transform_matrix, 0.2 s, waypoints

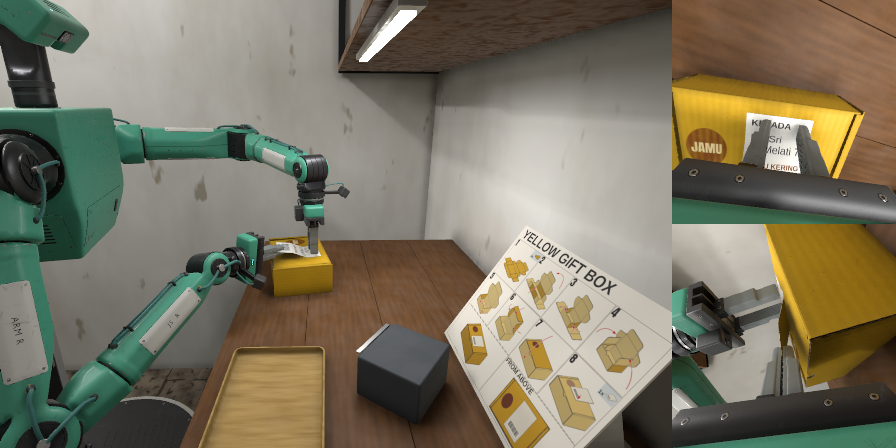R 532 -39 917, 77 62 -11, -14 0 -99, 0. L 627 -26 911, 0 -6 -100, -5 -100 6, 30. Base. Camera 454 -935 1277, 24 92 -31, 97 -25 0
right matrix: 0.618 -0.137 0.774 0.532 -0.782 -0.003 0.623 -0.039 -0.083 -0.991 -0.109 0.917; gripper: 0.000
left matrix: 0.999 -0.049 0.002 0.627 -0.048 -0.997 -0.064 -0.026 0.005 0.063 -0.998 0.911; gripper: 0.030
base: 0.000 0.000 0.000

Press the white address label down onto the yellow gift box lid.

right matrix: 0.618 -0.136 0.774 0.532 -0.782 -0.002 0.624 -0.039 -0.083 -0.991 -0.108 0.918
left matrix: 0.999 -0.049 0.002 0.626 -0.048 -0.997 -0.065 -0.027 0.005 0.065 -0.998 0.907
base: 0.000 0.000 0.001
